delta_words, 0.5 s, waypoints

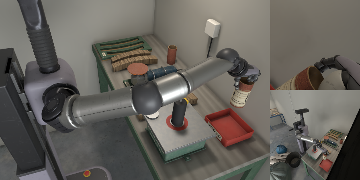R 409 504 643, 25 96 10, 89 -27 36, 51, tips 13 6 105, 20 69 105, 5 70 105, -8 35 47. Base. Camera 803, 0 64 77, 100 0 0

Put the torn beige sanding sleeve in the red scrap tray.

R right 6 down 128 away 1 cw 6 tipleft 1 close 15t501514499i499494499m500493499r500500500 B500500500
